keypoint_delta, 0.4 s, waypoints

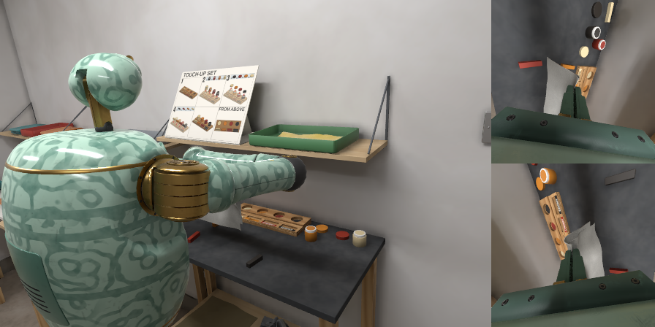R -91 417 1019, 37 80 48, -50 61 -62, 2. L -239 419 1130, 37 80 47, 49 -60 63, 2. Base. Camera 613, -2 28 96, 100 9 0

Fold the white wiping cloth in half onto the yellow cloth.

R500500500498503497502497502 L500500500498502497503497502 B499412500
